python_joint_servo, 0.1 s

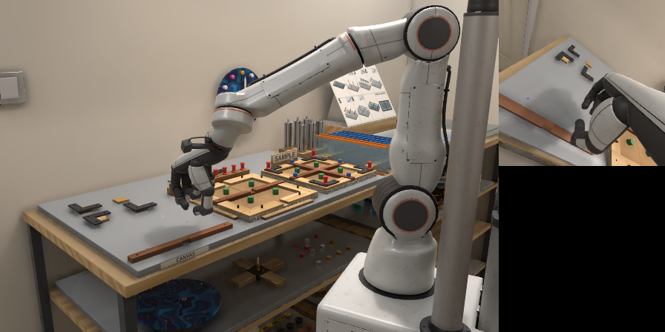R joints -24 -9 127 -53 46 58, 529 128 908, 2 0 -100, 95 -32 2, 15, tips 24 41 154, 25 92 156, 9 62 105, -14 57 94, -30 56 84. Torso joints 380. Base. Camera -116 979 1312, 48 -84 -26, -87 -49 -1
arm.servo_j([-0.427, -0.156, 2.220, -0.928, 0.803, 1.021])
arm.gripper.move(0.015)
arm.move_thumb(0.024, 0.041, 0.154)
arm.move_index(0.025, 0.092, 0.156)
arm.move_middle(0.009, 0.062, 0.105)
arm.move_ring(-0.014, 0.057, 0.094)
arm.move_little(-0.030, 0.056, 0.084)
torso.move(0.380)
base.move(0.000, 0.000, 0.000)

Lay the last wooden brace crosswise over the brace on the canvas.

arm.servo_j([-0.526, -0.144, 2.260, -0.974, 0.829, 1.135])
arm.gripper.move(0.014)
arm.move_middle(0.009, 0.062, 0.104)
arm.move_ring(-0.014, 0.058, 0.094)
